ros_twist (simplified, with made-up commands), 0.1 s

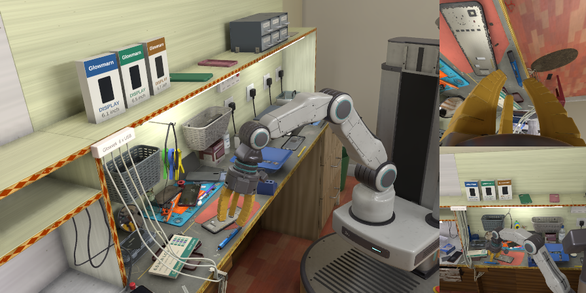R 604 -79 59, 35 -5 -94, -31 94 -17, 37. Camera 1126 675 682, -51 -76 -40, -81 58 -8

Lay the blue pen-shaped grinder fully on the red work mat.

twist: {linear: {x: 0.017, y: 0.004, z: -0.057}, angular: {x: 0.13, y: 0.60, z: 0.00}}
gripper: {position: 0.035}
